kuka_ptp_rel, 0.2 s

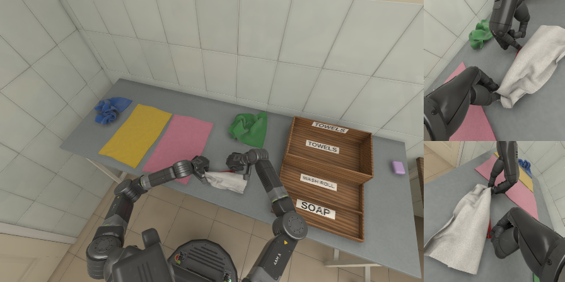R joints 80 23 -76 63 104 -68 -54, 571 -52 17, 0 1 -100, 5 100 1, 0, tips 21 44 80, 17 48 125, 6 43 75, -10 40 66, -22 39 60. L joints 55 30 -52 108 35 -86 41, 515 90 21, 0 0 -100, -96 27 0, 0, tips 15 -39 125, 23 -51 126, 4 -49 126, -13 -47 122, -28 -49 110. Torso joints 254. Base. Camera 140 -170 1010, 48 24 -84, 35 -94 -7

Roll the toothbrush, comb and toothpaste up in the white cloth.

L: PTP_REL {A1 -0.13, A2 0.22, A3 0.07, A4 0.38, A5 0.03, A6 -0.10, A7 0.09}
